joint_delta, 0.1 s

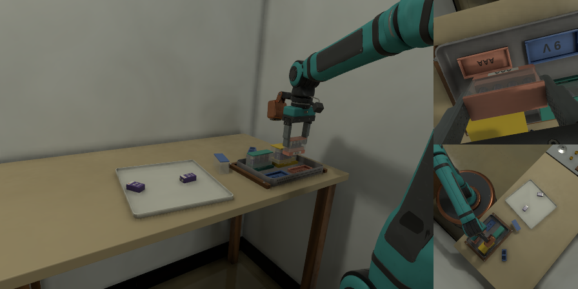R joints 8 -13 122 1 71 -20, 502 -61 113, 0 1 -100, -21 98 1, 79. Camera -243 541 367, 88 -37 -29, -37 -93 6

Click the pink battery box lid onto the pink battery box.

R542510526493464457489
